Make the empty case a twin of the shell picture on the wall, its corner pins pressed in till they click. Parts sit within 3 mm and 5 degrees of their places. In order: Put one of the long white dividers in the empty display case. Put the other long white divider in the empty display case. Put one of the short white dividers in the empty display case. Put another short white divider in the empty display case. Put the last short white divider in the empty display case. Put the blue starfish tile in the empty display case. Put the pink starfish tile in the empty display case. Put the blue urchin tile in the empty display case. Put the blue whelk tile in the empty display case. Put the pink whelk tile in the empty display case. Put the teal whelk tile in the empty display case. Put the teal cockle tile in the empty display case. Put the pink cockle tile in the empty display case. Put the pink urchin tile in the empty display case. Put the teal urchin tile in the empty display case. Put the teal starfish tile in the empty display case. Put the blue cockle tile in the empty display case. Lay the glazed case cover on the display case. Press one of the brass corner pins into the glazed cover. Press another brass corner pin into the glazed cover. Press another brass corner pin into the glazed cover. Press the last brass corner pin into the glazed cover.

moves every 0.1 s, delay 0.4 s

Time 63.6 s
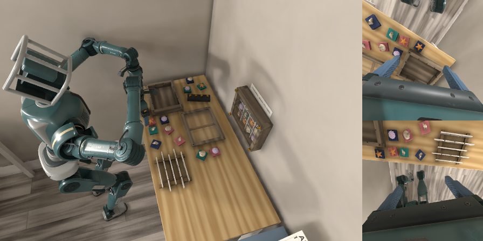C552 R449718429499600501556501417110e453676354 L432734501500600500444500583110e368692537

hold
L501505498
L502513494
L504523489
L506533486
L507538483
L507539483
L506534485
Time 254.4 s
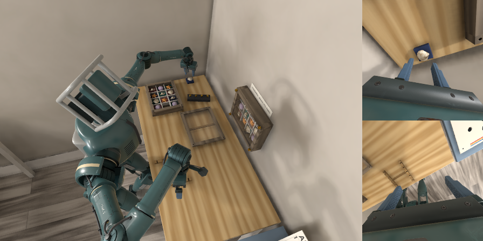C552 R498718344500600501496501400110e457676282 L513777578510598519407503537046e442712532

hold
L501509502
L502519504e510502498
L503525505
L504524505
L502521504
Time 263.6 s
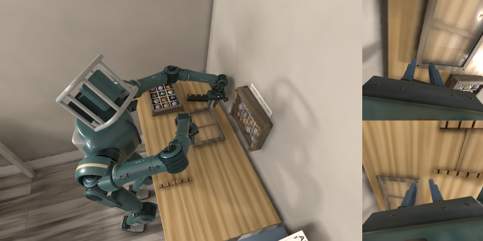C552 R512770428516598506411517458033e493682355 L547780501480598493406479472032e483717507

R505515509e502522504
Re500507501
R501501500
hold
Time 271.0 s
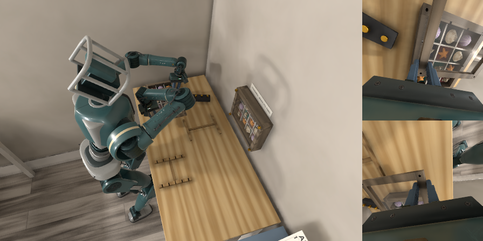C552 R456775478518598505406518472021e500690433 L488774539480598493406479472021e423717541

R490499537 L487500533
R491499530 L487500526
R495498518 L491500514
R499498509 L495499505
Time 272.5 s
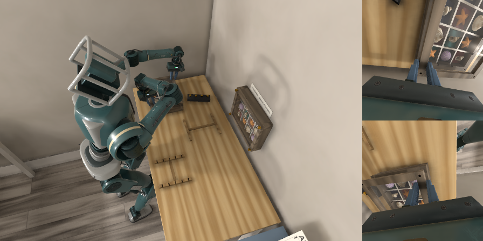C552 R451776501518598505406519472021e488696446 L482775562481598493406480472021e422716542

R502506502 L499506499
R502504502 L499504499
R502502502 L499503499
R502502502 L499503499
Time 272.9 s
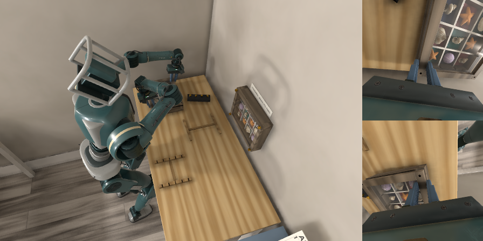C552 R451780501518598504406519473021e487699446 L482779562482598494406481473021e422718542

hold
hold
R502500503 L498501500
hold
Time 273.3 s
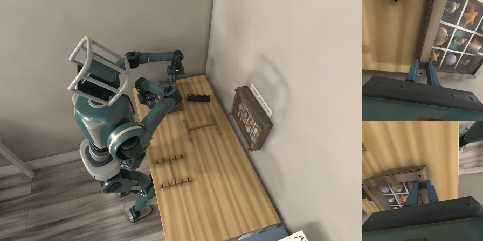C552 R451782501518598505406519473021e487700447 L482781562482598494406481473021e422719542

hold
hold
R502499502501500499510 L499501499499499502510
hold
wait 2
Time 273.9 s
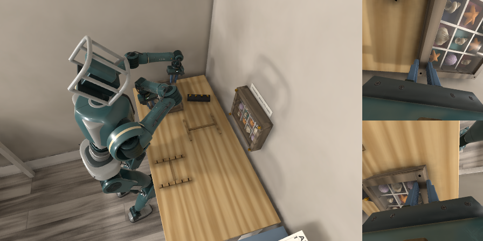C552 R451782501519598505406519473021e487700447 L482781562482598494406481473021e422719542

L499500501500500500500
hold
hold
hold
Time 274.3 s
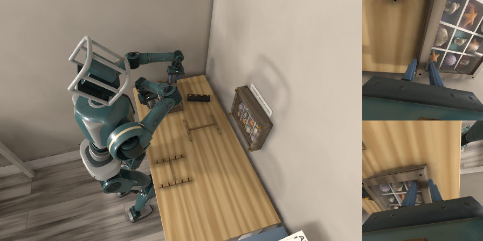C552 R451782502519598505406520473031e487700447 L482781562480598493406479472031e423719541

R500488500 L500488500
R500475498 L501475498
R502462491500500501500 L502463489501500499500
R504459480499500502500 L504462477501500498500
R508472465499500504500 L507474461501500497500
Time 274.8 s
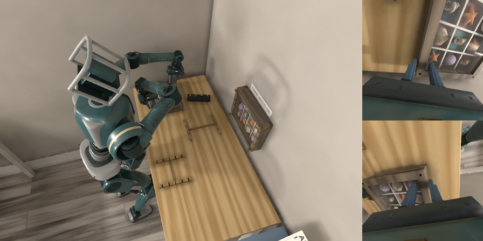C552 R451782502519598505406520473031e487699446 L482781562480598493406479472031e422719541

R511490451498500506500 L508490448500500496500
R513501444498500507500 L509500442500500496500
R513503442498500507500e534495457 L510502442501500496500
R512504443498500507500 L510502441501500496500
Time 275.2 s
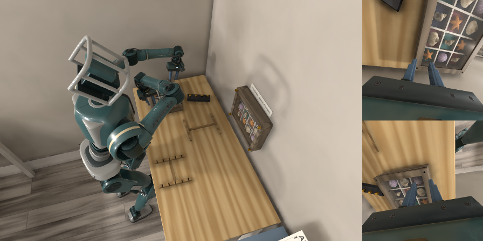C552 R452767496517598505405518473031e494690439 L483767556483598494406482472031e419713544

R512504445497500506500 L509502441500500495500
R509504455497500505500 L509502441500500495500
R507503467498500504500 L510502442501500496500
R503502482 L510502443501500496500
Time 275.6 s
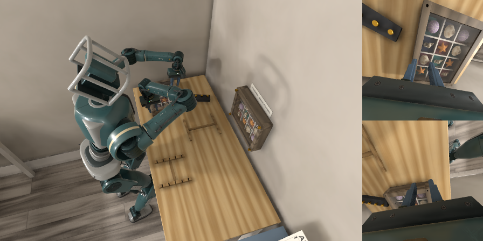C552 R457767474508600503404509473031e508688422 L488766532488599497405488472031e420714543

L509502445501500496500
R500501500 L506501455500500496500
L505501468
L503501483500500499500
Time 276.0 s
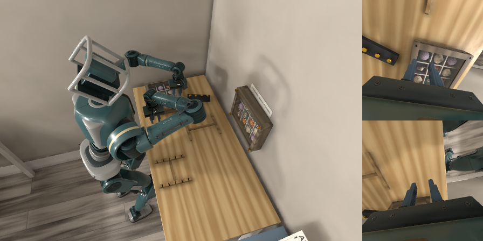C552 R461767457501600501404501473031e515689409 L492767508495600499404495471031e427716538

hold
hold
hold
B500498498
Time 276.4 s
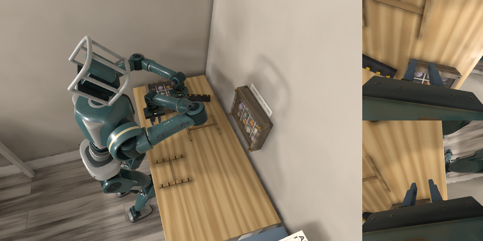C552 R461768457501600500404501473031e515689410 L495768491499600499404499471031e433717533

B500494491
B500489481
B500483471
B499477463
